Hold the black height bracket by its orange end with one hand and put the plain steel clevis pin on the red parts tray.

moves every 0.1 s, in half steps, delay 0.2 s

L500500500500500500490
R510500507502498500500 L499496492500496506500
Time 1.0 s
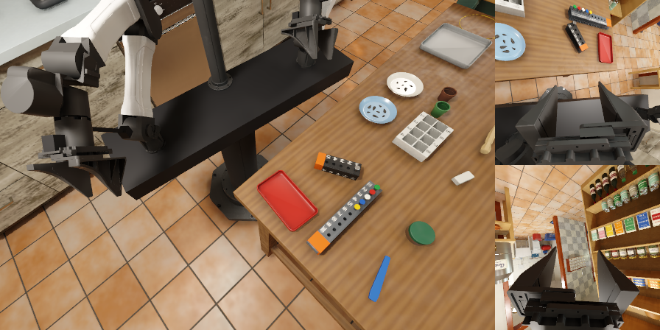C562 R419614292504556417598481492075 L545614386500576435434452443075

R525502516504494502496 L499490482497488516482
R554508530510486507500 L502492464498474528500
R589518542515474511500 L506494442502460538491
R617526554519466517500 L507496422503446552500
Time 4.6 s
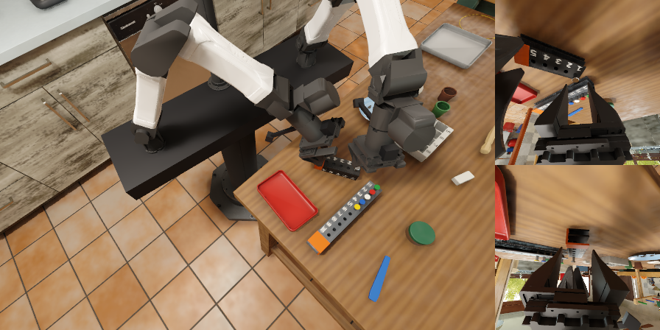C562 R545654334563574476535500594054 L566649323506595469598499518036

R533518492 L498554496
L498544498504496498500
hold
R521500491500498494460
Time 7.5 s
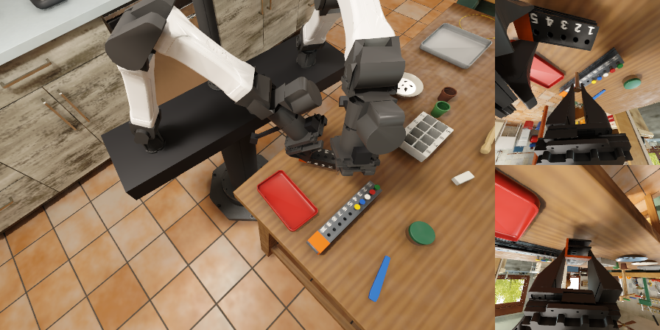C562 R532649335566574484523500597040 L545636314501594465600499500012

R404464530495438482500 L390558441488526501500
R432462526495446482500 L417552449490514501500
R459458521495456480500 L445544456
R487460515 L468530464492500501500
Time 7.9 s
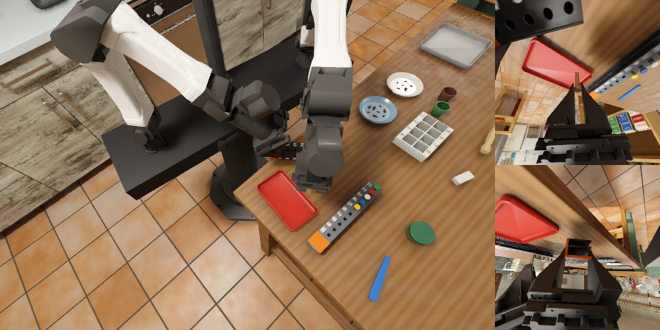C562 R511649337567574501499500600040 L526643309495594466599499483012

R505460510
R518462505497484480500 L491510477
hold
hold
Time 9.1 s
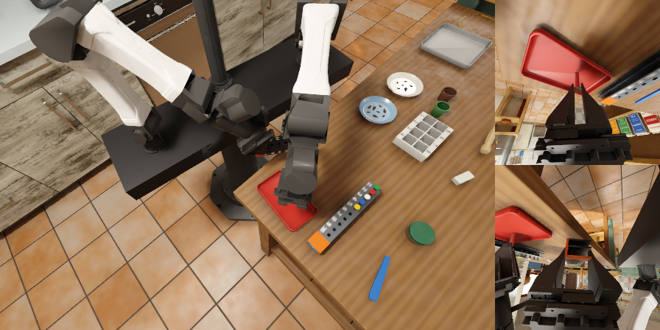C562 R502649340566574512481501598040 L521654304494593465598499480013

L501560480
L502560496514496495508
L505552508
L507544514514496495514
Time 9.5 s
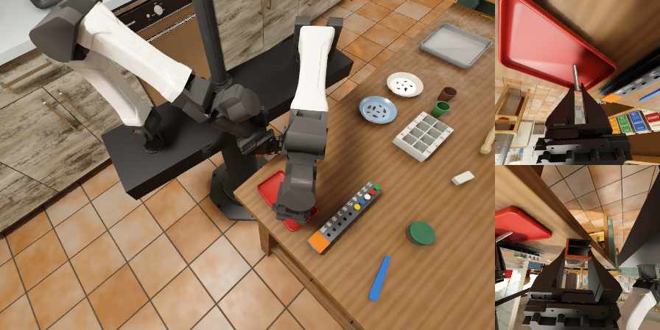C562 R502649341566574512481501598040 L519656295494592461598498480013

hold
hold
hold
hold
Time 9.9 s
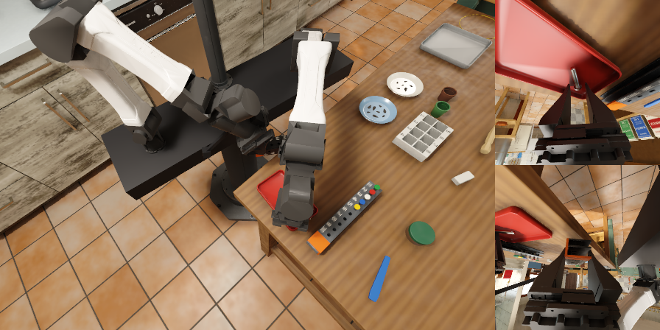C562 R502649341566574512481501598040 L519660295494593464598498480027

hold
L512472503500500498500
R530460496499498480500 L518428501494502500500
R557454492498504476500 L530390508494502502500
R589448488498514472500 L543360517492500503500
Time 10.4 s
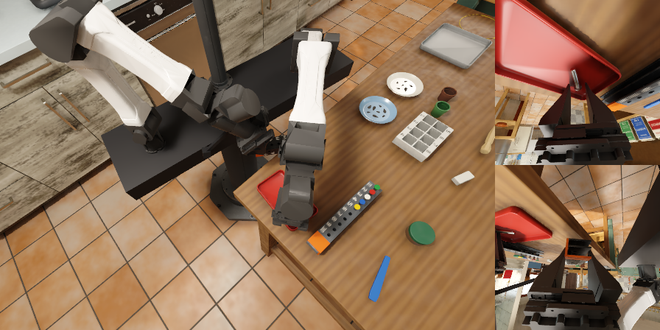C562 R502649341566574512481501598040 L519660295495594465598498480027

R629446482498526472500 L572346527490488503500
R668446473498540470500 L602346535486476501500
R694442469496550470500 L627372552488468499500
R703440467496558470500 L644416571494460498500
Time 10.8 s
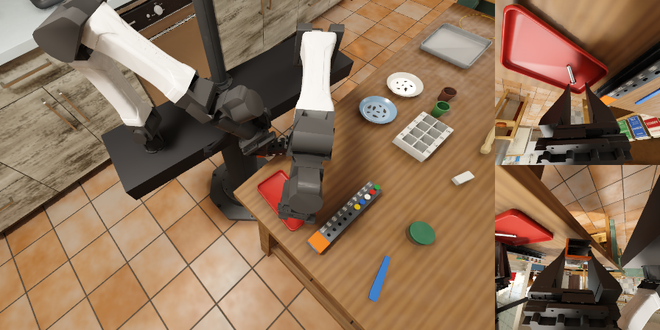C562 R505650340565575510486499599040 L524650297495593465598499482027

R699440463498564472500 L650450572496456496500
R691446460498566474500 L650468572496456496500
R677458459500562476500 L648466568492456495500
R657472462499556478500 L648460566490456495500
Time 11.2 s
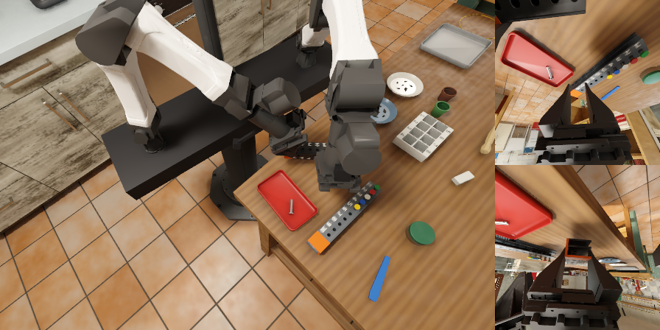C562 R527649338567574495507501600040 L543638309501594466600498498027

R628484468500544476500 L638456563490458495500
R604492475500532474500 L625456554488462495500
R579498483 L599462543490470493500
R565498488 L572472535492478495500
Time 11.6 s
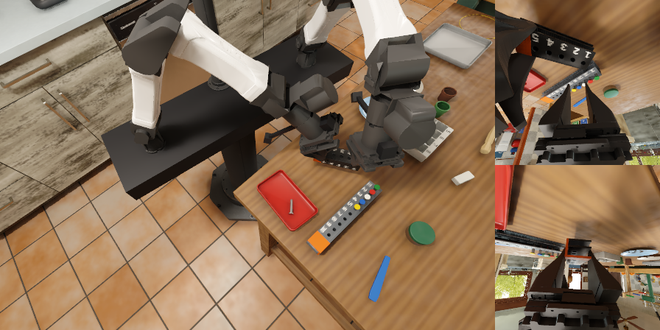C562 R546650334567571480529500596040 L564636320509594468598497518027

R549506493497508484500 L545478521
R534512496499504490514 L525482512
R532502498499504490500
R526500500499502492500
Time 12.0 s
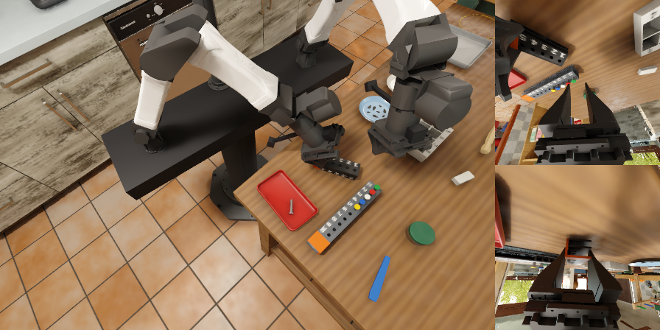C562 R546658333563574477534500594042 L574634326513594469596496528027

R516508501
R508508503500502500504
R490490505500502502500
R467468512500502506503
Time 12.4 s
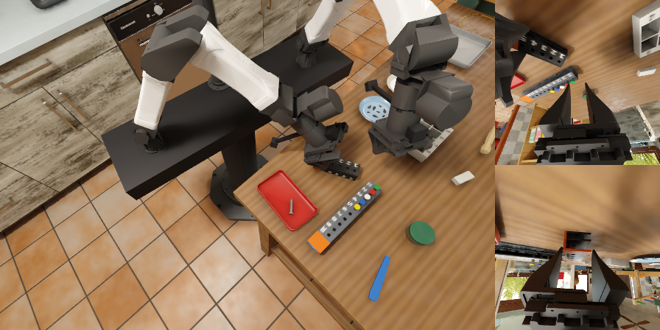C562 R548657332566572477534500594058 L575635326513594469596496528027

R445440518499502508500
R422410525499502508504
R412388528
R414384524500502502503
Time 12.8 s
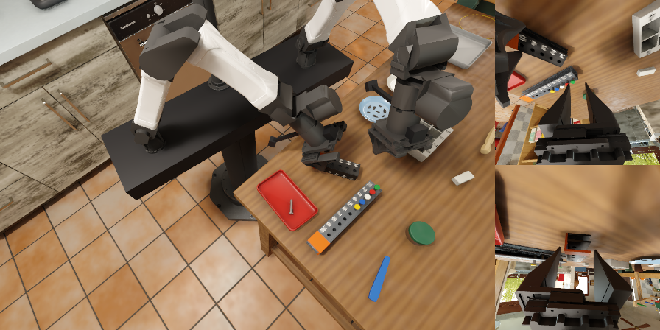C562 R545656333564574477534500594065 L575635326513594469596496528027

R423408519
R429442513
R441480510
hold
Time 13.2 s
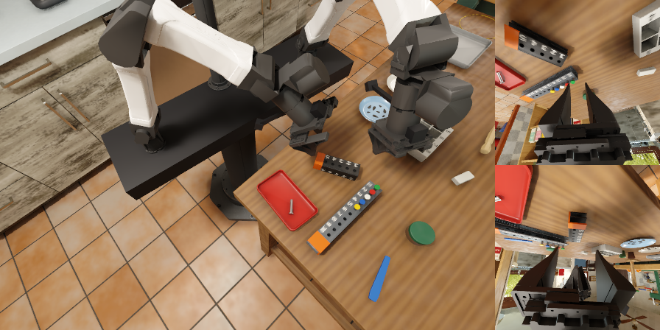C562 R537638336567571477534499594068 L575635326513594469596496528027

hold
hold
hold
hold
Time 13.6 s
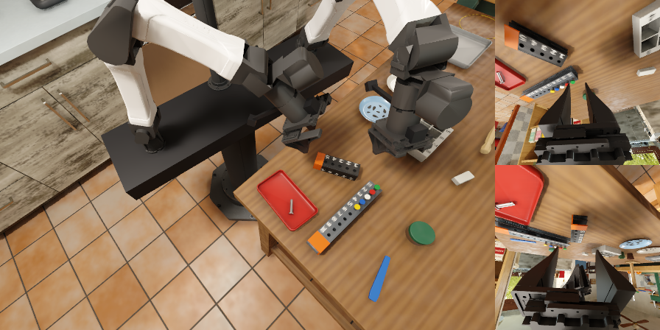C562 R533637336564574477534500594068 L575635326513594469596496528027

hold
hold
hold
hold
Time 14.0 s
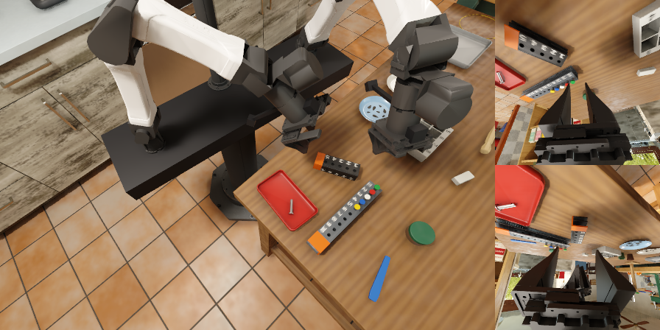C562 R532637336563574477534500594068 L575635326513594469596496528027

hold
hold
hold
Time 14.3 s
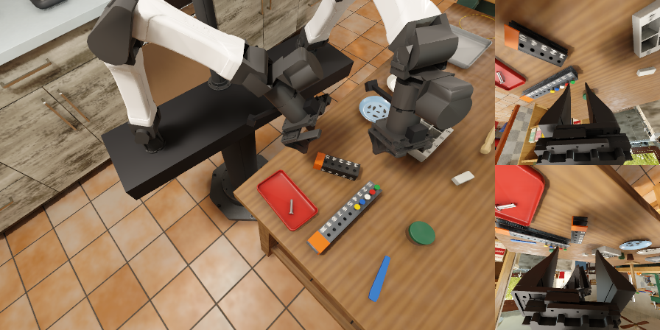C562 R532637336563574477534500594068 L575635326513594469596496528027

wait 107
R488496503
hold
hold
hold
hold
hold
hold
hold
hold
hold
hold
hold
hold
hold
hold
hold
hold
hold
hold
hold
hold
hold
hold
hold
hold
hold
hold
hold
hold
hold
hold
hold
hold
hold
done
